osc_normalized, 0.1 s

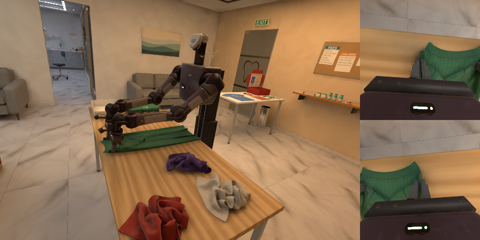R 675 -91 818, 16 7 -98, 0 -100 -7, 6. L 674 84 818, 16 -7 -99, -1 -100 7, 4. Base. Camera 834 1058 1423, -50 -79 -36, -86 50 11

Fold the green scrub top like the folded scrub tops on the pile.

[-0.017, -0.001, 0.074, -0.027, -0.045, -0.007, 0.88, -0.013, -0.002, 0.073, 0.029, -0.052, 0.006, 0.98, 0.000, 0.000, 0.000]
